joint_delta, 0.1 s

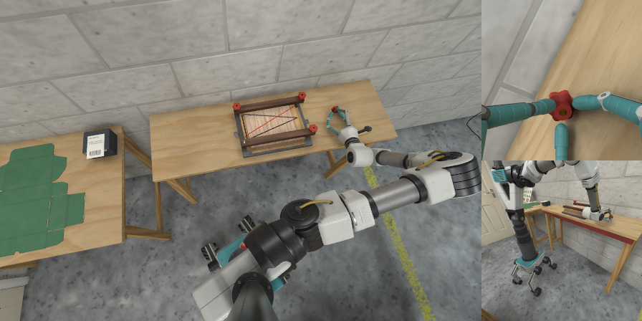R joints 55 114 -115 98 -71 -44 -1, 340 -773 844, 81 -50 -32, -27 17 -95, 24, tips 0 -14 199, 18 10 198, -18 10 198. Torso joints 289. Base. Head -34 69. Camera 94 -44 1788, 30 -20 -93, -56 -83 -1

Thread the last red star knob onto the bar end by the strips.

R500500500500500500500499t500501500i500500500m500500501 B500500500
